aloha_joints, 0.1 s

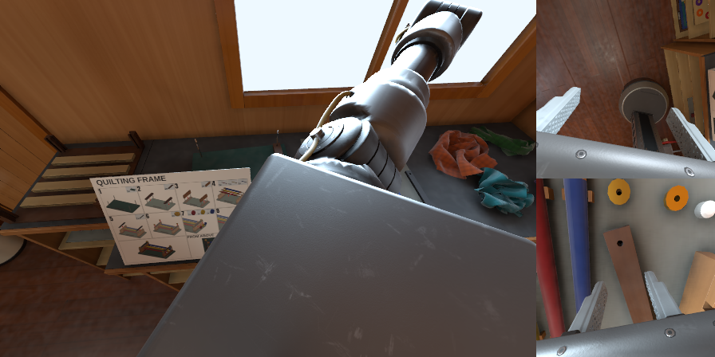R joints 45 107 -131 81 -5 21 30, -19 -768 60, 0 0 -100, -74 68 0, 49. L joints 135 33 -131 94 -75 36 142, 538 332 417, 0 0 -100, 0 -100 0, 110. Torso joints 862. Base. Head -64 53. Camera 82 -67 700, 26 -55 -80, -90 -44 0
[2.363, 0.570, -2.287, 1.638, -1.307, 0.628, 2.482, 1.00, 0.778, 1.869, -2.290, 1.419, -0.084, 0.364, 0.518, 0.44, 0.862, 0.000, 0.000, 0.000, -1.120, 0.919]

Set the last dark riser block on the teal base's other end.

[2.363, 0.570, -2.288, 1.636, -1.307, 0.627, 2.481, 1.00, 0.786, 1.863, -2.333, 1.412, -0.048, 0.366, 0.494, 0.44, 0.862, 0.000, 0.000, -0.001, -1.120, 0.919]
